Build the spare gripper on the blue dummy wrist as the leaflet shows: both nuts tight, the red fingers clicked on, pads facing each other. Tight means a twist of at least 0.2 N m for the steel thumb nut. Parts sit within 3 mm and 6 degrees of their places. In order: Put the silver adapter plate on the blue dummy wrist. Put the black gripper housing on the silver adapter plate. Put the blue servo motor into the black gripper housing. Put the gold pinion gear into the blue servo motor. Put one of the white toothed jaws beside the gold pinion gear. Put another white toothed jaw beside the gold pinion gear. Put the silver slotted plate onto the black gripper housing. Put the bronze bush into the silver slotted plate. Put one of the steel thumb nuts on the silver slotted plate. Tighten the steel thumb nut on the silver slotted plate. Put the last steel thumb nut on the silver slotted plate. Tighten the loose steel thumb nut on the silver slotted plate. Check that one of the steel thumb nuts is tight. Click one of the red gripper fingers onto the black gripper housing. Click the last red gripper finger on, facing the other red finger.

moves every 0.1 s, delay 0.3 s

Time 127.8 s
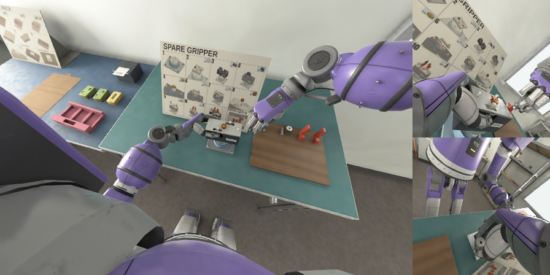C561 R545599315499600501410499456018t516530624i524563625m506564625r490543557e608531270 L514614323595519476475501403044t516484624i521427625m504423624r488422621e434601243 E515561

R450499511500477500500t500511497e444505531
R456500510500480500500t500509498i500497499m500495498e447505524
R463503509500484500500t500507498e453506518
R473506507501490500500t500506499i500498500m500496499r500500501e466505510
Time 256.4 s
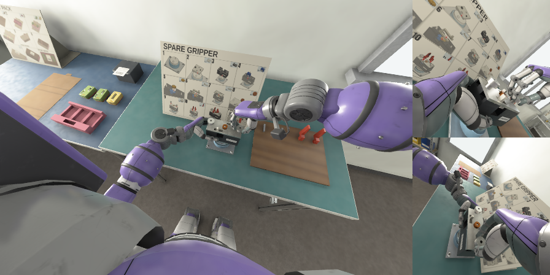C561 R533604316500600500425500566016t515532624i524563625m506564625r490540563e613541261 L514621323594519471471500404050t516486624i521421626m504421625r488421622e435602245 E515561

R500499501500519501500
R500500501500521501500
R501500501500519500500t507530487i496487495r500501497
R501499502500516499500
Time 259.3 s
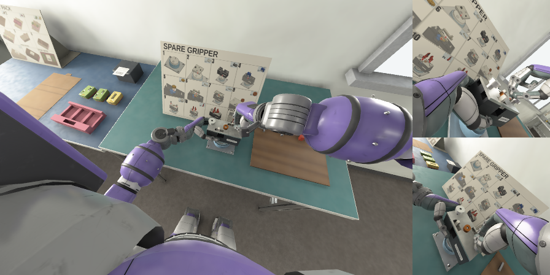C561 R532603317499600500476499597000t528551618i522557624m506559624r490543557e608550263 L514620322594519471470501404050t516486624i522421626m504421625r488421622e435602245 E515561

R499502499t486478502m500503500
R497501499t496495500
R496501499t501503500
Rt503506500
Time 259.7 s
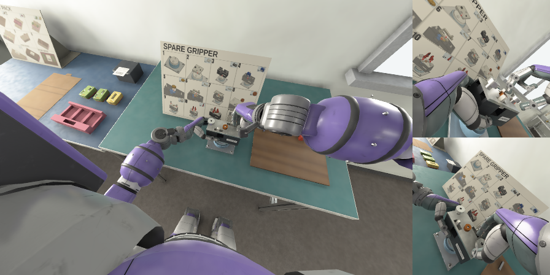C561 R531603317500600500476500597034t516521625i523570625m506571625r490540566e608551264 L514620323594519471471500404050t515486624i521422626m504421625r488421621e435602245 E515561

Rt502504500
hold
hold
R502500500i501501500
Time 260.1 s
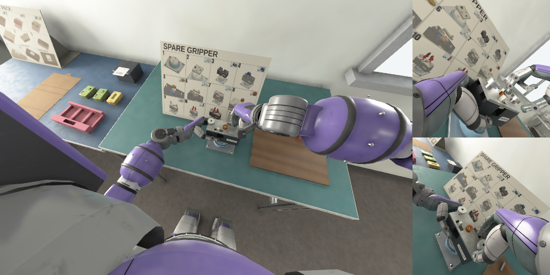C561 R530604316500600500476500597034t515521625i523570625m506571625r490540566e607551265 L514620323594519471471500404050t515486624i521422626m504421625r488421621e435602245 E515561

R504500501
R504500501
hold
Ri499500500
hold
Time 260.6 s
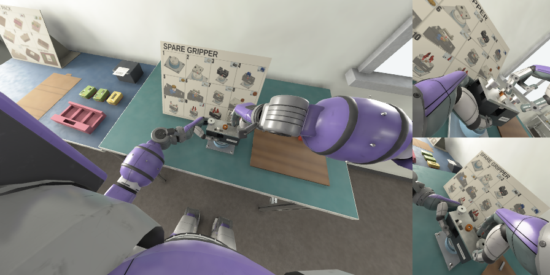C561 R531604316500600500476500597034t515522624i524571625m506571625r490540566e608551264 L514620322594519471471500404050t515486624i521422626m504421625r488421621e435602245 E515561

R500500500500497500500t500501500
R501500500500483500500t500505499i500498500m500498500r500500499
R502501500500468500500t500501500i500499500m500499500r500499500
R503500501500459500500r500499500e513474494
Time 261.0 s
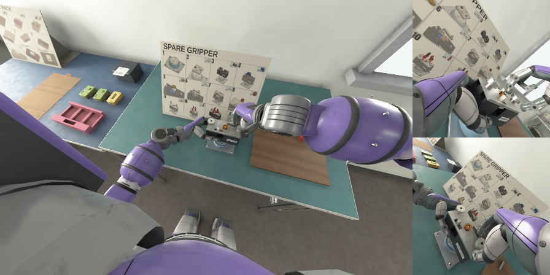C561 R531604316500600500475500597034t515522624i523571625m506571625r490540566e608551264 L514620322594519471471500404050t515486624i521422626m504421625r488421621e435602245 E515561

R503500501500461500500t500501500i500498500m500498500r500500501
R502499502501474501500t500507500i500492500m500492500
Rt500512500i500488500m500489500
Rt500511500i500489500m500489500
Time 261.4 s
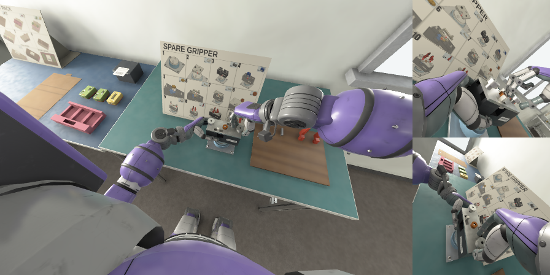C561 R532604316501600500435501576031t515524624i523570625m506570625r490540566e612545261 L514620322594519471471500404050t515486624i521422626m504421625r488421621e435602245 E515561

Rt501506498i500499499m500499499r500500499
Rt502519493i498495497m499494495r500500497
R500500500499501500500t503526488i498491495m499490493
Rt502520493i498492497m499491496r500500497
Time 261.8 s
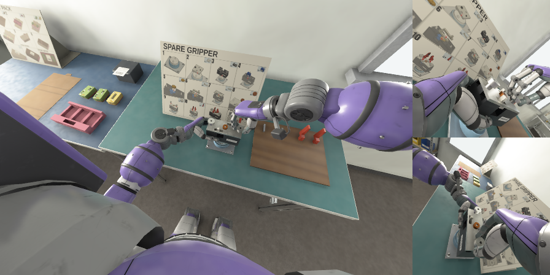C561 R532603316500600501425499566019t515529626i524562626m507563627r490540567e613541261 L514620322594519471471500404050t515486624i521422626m504421625r488421621e435602245 E515561

R500499501500502500500t501521493i498489497m500487496r500500497
R500499501501508500500t501520493r500500497
R500499501500515500500r500500497
R500499501500520500500
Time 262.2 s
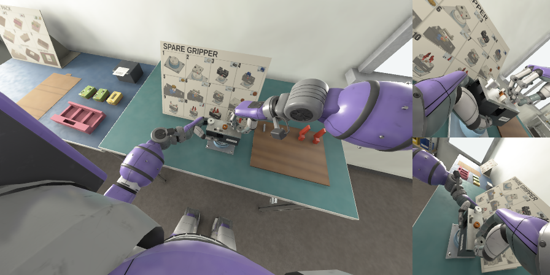C561 R532604316500600500425500566017t516531624i523563625m506564625r490540563e613541261 L514620322594519471471500404050t515486624i521422626m504421625r488421621e435602245 E515561

R500500502500522500500t503522492r500501497
R501500502500520500500
R501499501500516500500t506525491i499489496m499486494r500501498
R501499501500509499500t508528490i498488496m498485493r500501498
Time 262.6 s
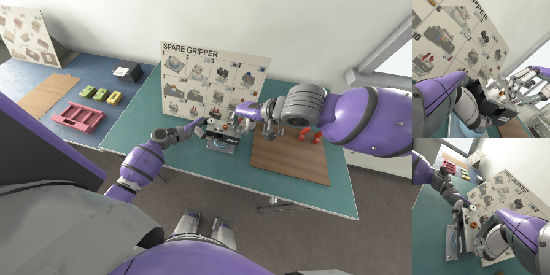C561 R532604316500600500442500581017t513531624i523562625m507564626r490540560e613544261 L514620322594519471471500404050t515486624i521421626m504421625r488421621e435602245 E515561

Rt509531488i498486495m498483492
Rr500501499
Rt510530487r500501499
R501500502500501500500
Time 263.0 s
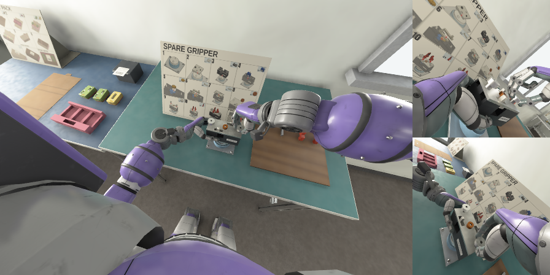C561 R532604316500600500458500591016t511532624i524561625m506563625r490542557e611547261 L514620322594519471471500404050t515486624i521421626m504421625r488421621e435602245 E515561

R501500502500505500500
R501499501500509500500
Rt511530487
hold
R500500501i495485494
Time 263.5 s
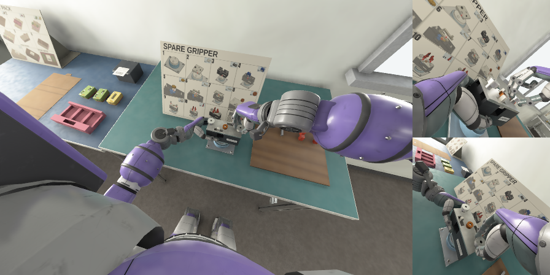C561 R533604317499600500460500592015t511532624i525561625m506563625r490543555e611548261 L514620323594519471471500404050t515486624i521421626m504421625r488421621e435602245 E515561

Re499496502
hold
R500500501500501500500t512531487m500486493
hold
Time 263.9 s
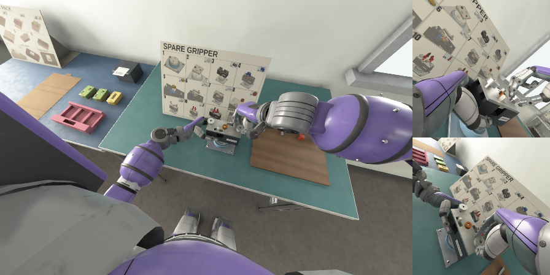C561 R533604317499600500465500594014t512532624i525561625m505561625r490543555e610549262 L514620323594519471471500404050t515486624i521421626m504421625r488421621e435602245 E515561

hold
R500500501500505499500
R500500501500509499500t513531486i496484493
R500500501500507500500
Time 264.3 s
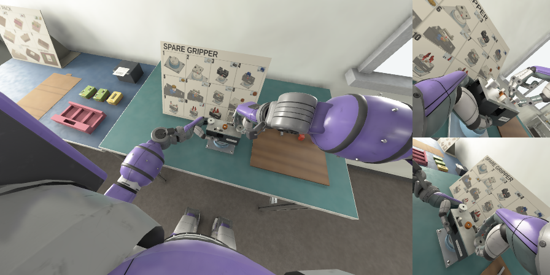C561 R533604317499600500466500594015t512532624i524562625m505561625r490543555e610548262 L514621323594519471471500404050t515486624i521421626m504421625r488421621e435602246 E515561

Ri497482493m500489495
R499500500
hold
Rt509524491i497486495m500493497
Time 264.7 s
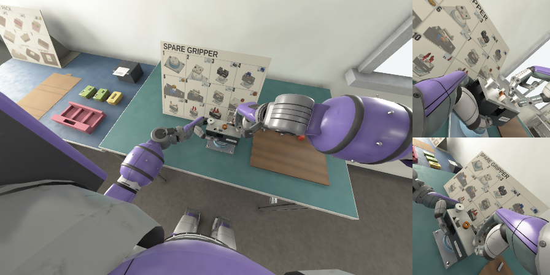C561 R533604317500600500474500596014t513531624i523563625m505559623r490543555e609549263 L514620323594519471471500404050t515486624i521422626m504421625r488421621e435602246 E515561

R499500500500493500500t503508498i498495499m500498499
R498500500500487500500t499499500i499500500m500501500
R498501500500486500500t500499500i500501500m500502500
R499500500500487500500t500499500i500502500m500502500
